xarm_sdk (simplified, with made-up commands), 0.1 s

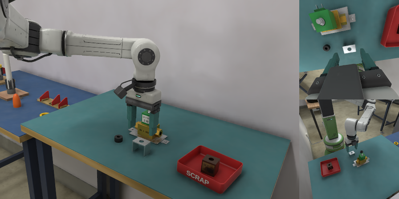R 763 11 89, 0 0 -100, 4 -100 0, 68. Camera 183 -419 460, 76 54 -36, 59 -81 5
arm.set_servo_cartesian([762.6, 11.0, 88.9, -180.0, -0.2, 2.2])
arm.set_gripper_position(614)

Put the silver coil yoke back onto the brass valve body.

arm.set_servo_cartesian([761.5, 10.7, 71.5, -180.0, -0.1, 2.2])
